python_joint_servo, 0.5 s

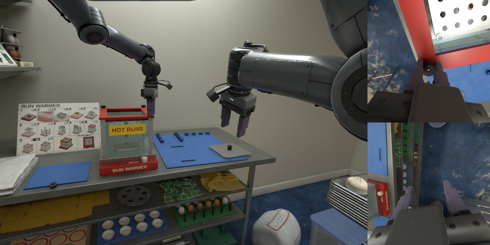R joints -32 17 -18 137 29 -82 41, 295 -226 319, 34 0 -94, -67 -70 -24, 56. L joints 62 9 -63 37 -79 -34 -157, 594 138 282, 0 0 -100, 100 8 0, 23. Torso joints 774. Base. Camera -331 -153 482, 96 13 -25, 15 -99 5
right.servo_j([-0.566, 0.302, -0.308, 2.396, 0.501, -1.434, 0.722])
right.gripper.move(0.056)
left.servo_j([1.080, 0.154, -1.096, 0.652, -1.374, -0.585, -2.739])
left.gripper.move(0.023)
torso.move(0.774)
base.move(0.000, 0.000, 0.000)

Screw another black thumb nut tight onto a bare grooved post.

left.servo_j([1.079, 0.154, -1.092, 0.653, -1.375, -0.589, -2.724])
left.gripper.move(0.034)
